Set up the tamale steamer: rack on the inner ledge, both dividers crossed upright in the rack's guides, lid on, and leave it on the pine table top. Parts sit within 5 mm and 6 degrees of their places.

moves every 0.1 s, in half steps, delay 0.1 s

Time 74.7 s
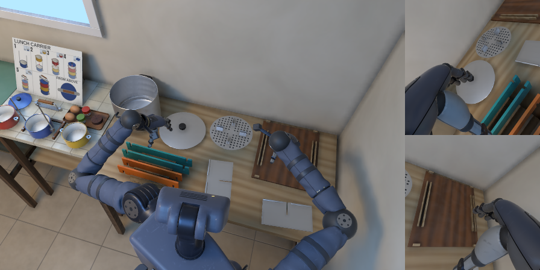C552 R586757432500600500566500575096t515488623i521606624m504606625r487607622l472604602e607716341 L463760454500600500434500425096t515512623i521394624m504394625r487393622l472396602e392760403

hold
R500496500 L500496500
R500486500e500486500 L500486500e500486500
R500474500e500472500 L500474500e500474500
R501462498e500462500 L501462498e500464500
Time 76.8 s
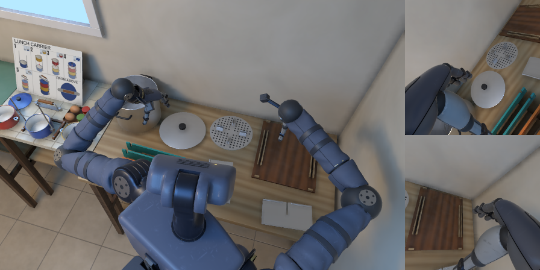C552 R586718432500600500566500575096t515488623i521606624m504606625r487607622l472604602e606677341 L463721454500600500434500425096t515512623i521394624m504394625r487393622l472396602e392721403

hold
R500500500
hold
hold
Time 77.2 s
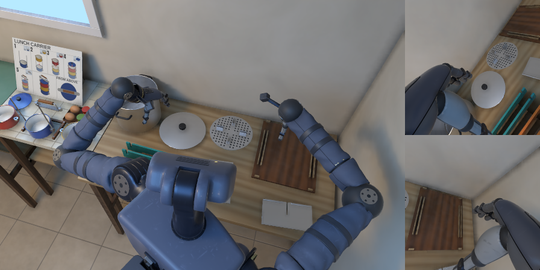C552 R586718433500600500566500575096t515488623i521606624m504606625r487607622l472604602e607677341 L463721454500600500434500425096t515512623i521394624m504394625r487393622l472396602e392721403

B500500501
B500500506
B500500515
B500500527
B500500537
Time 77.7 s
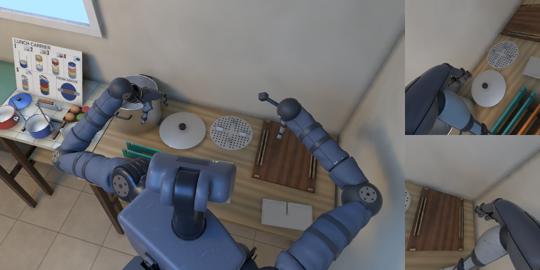C552 R583718435500600500564500577096t515488623i521606624m504606625r487607622l472604602e605677346 L459721453500600500436500423096t515512623i521394624m504394625r487393622l472396602e388721399

R494498501 L496500500 B500500546
B500500554
R497498501 L497500498 B500500562
B500500568
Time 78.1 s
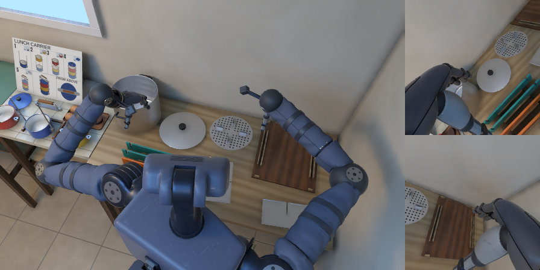C552 R564718448500600500552500585096t515488623i521606624m504606625r487607622l472604602e599677364 L439721447500600500448500415096t515512623i521394624m504394625r487393622l472396602e376721382

R498500499 B500500573
B500500577
R498500499 L498498499 B500500580
B500500581
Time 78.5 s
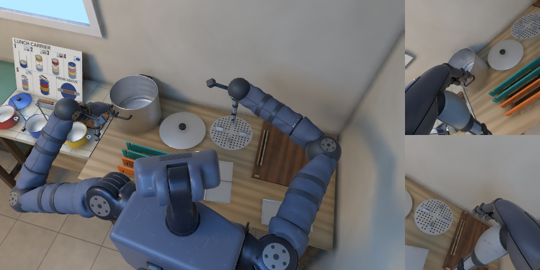C552 R533718461500600500532500595096t515488623i521606624m504606625r487607622l472604602e584677388 L411721433500600500468500405096t515512623i521394624m504394625r487393622l472396602e364721355

B500500581
B500500579
B500500576
B500500572
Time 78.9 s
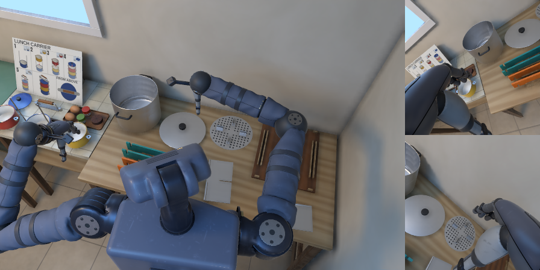C552 R496718467500600500509500600096t515488623i521606624m504606625r487607622l472604602e565677408 L385721411500600500491500400096t515512623i521394624m504394625r487393622l472396602e358721324

B500500566
B500500559
B500500551
L503500502 B500500542
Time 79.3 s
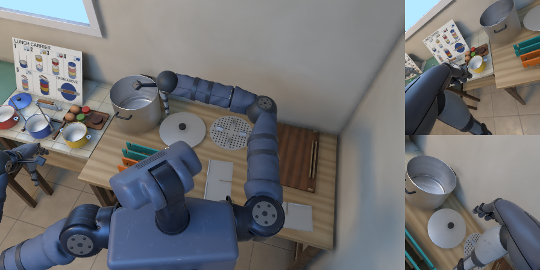C552 R467718466500600500490500599096t515488623i521606624m504606625r487607622l472604602e546677421 L368721389500600500510500401096t515512623i521394624m504394625r487393622l472396602e359721300

R504500500 B500500532
B500500522
B500500512
R503500502 L503498502 B503500504
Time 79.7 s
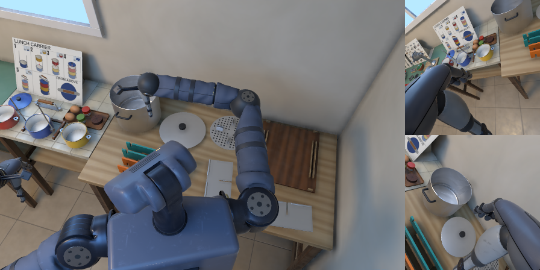C552 R454718463500600500481500598096t515488623i521606624m504606625r487607622l472604602e539677424 L362721378500600500519500402096t515512623i521394624m504394625r487393622l472396602e360721291

B512500500
R502500504 B526500499
B539500499
B549500500
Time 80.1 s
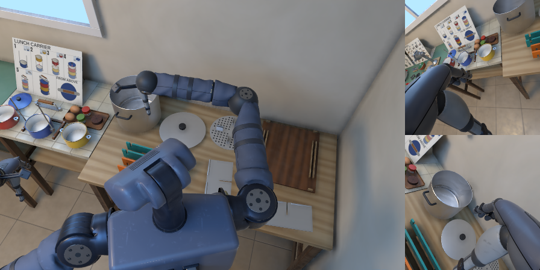C552 R453717469500600500481499598096t515488623i521606624m504606625r487607622l472604602e537677434 L361721384500600501519501402096t515512623i521394624m504394625r487393622l472396602e358721301

B557500500
B562500500
B563500500
B560500500
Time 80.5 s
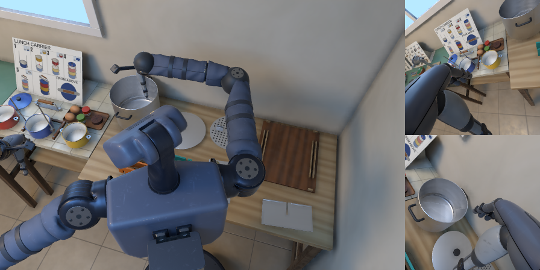C552 R448718495500600500481500598096t515488623i521606624m504606625r487607622l472604602e532677459 L356721410500600500519500402096t515512623i521394624m504394625r487393622l472396602e353721326

B555500500
B547500500
B536500500
B523500500
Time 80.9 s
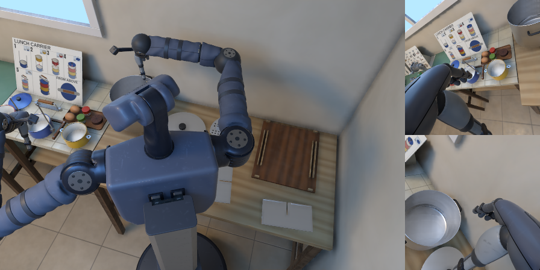C552 R443719518500600499481501598096t515488623i521606624m504606625r487607622l472604602e528677479 L352721433500600500519500402096t515512623i521394624m504394625r487393622l472396602e349721346

B510500500
B502500496
B499500490
B499500482
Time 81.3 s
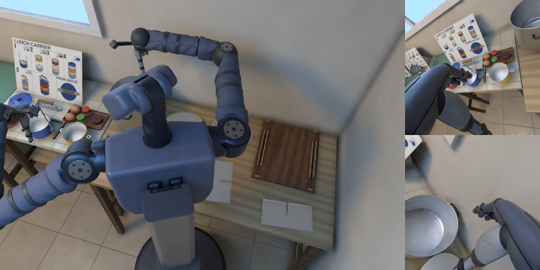C552 R444718521500600500481500598096t515488623i521606624m504606625r487607622l472604602e529677481 L351721437500600500519500402096t515512623i521394624m504394625r487393622l472396602e348721350

B500500474
R504504509 L501502510 B500500467
R504502505 L503500507 B500500460
B500500454
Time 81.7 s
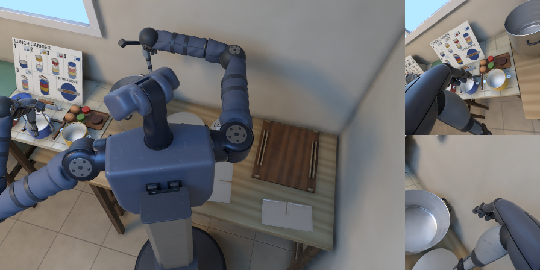C552 R456718524500600500489500599096t515488623i521606624m504606625r487607622l472604602e539677476 L357721447500600500511500401096t515512623i521394624m504394625r487393622l472396602e346721362

R503498495 L503498495 B500500448
B500500442
L502500501 B500500437
R503500502 L502500504 B500500432
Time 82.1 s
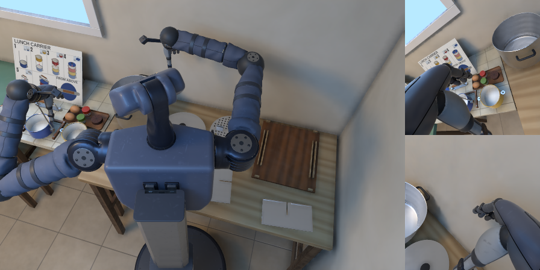C552 R481718525500600500506500600096t515488623i521606624m504606625r487607622l472604602e556677464 L371721465500600500494500400096t515512623i521394624m504394625r487393622l472396602e347721385

B500500428
B500500424
B500500421
B500500418
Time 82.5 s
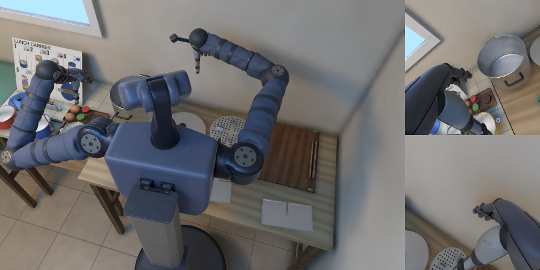C552 R515718520500600500527500596096t515488623i521606624m504606625r487607622l472604602e575677444 L394721487500600500473500404096t515512623i521394624m504394625r487393622l472396602e353721414

B500500416
L502500501 B500500415
B500500415
R501500498 B500500415
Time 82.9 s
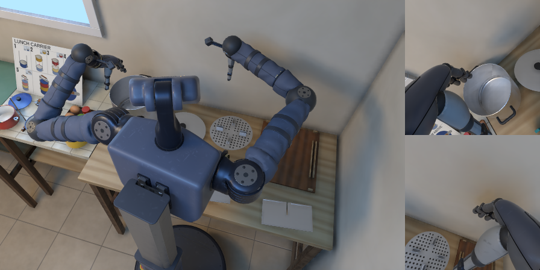C552 R550718507500600500550500586096t515488623i521606624m504606625r487607622l472604602e590677417 L425721504500600500449500414096t515512623i521394624m504394625r487393622l472396602e367720444

B500500416
B500500417
B500500420
L498500499 B500500423
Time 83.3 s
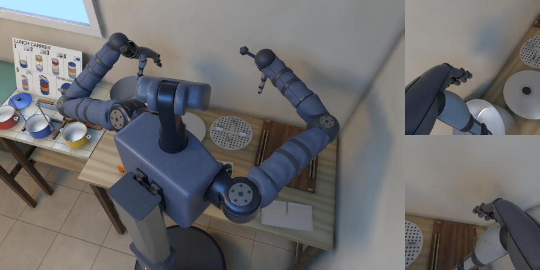C552 R582718484500600500570500571096t515488623i521606624m504606625r487607622l472604602e597677388 L460721513500600500430500429096t515512623i521394624m504394625r487393622l472396602e388720469

B500500426
B500500430
B500500435
B500500440
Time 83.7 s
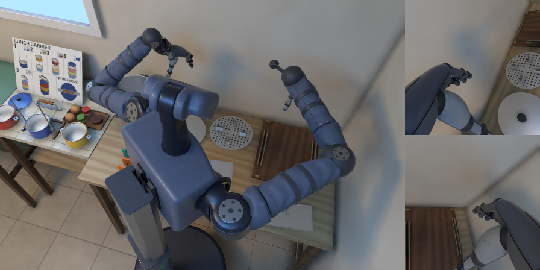C552 R603718459500600500584500554096t515488623i521606624m504606625r487607622l472604602e598677363 L491721513500600500416500446096t515512623i521394624m504394625r487393622l472396602e411721486

R497500501 B500500445
L497500501 B500500451
B500500458
B500500465
